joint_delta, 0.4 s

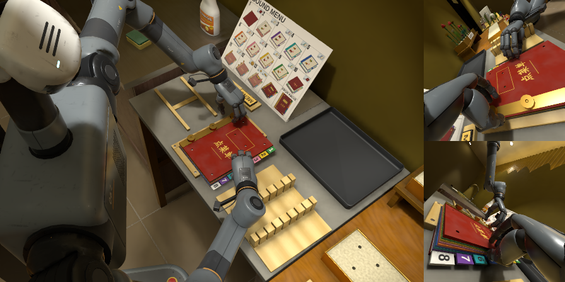R joints 29 3 -67 55 -37 26 58, 424 261 42, 7 64 -77, 8 76 64, 12, tips 17 33 124, 25 61 125, 6 61 124, -14 61 121. L joints 27 96 -82 90 -4 28 65, 431 457 68, 0 0 -100, -71 71 0, 36, tips 18 -20 123, 26 -73 124, 6 -73 124, -13 -41 63. Torso joints 800. Base. Camera 262 -395 1042, 8 61 -79, 99 -13 -1

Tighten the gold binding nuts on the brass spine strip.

R499499500501499498499498t501502500i500501500m500499500r500499500 L404540574612651363445501t499500500i500499500m500500500r500501503 B500500500
